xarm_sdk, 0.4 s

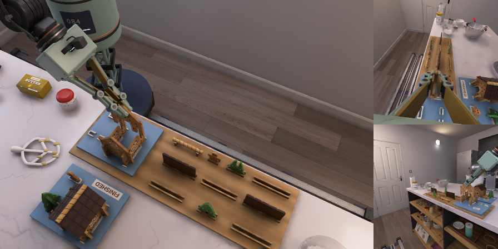R 721 261 189, 36 60 -72, 86 -51 0, 7. Base. Camera 1246 427 892, -55 2 -84, 4 100 0
arm.set_servo_cartesian([721.0, 260.8, 188.8, 179.8, -44.0, 59.2])
arm.set_gripper_position(32)
base.move(0.0, 0.0, 0.0)

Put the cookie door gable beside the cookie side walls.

arm.set_servo_cartesian([721.0, 259.9, 179.2, 179.8, -43.9, 59.2])
arm.set_gripper_position(38)
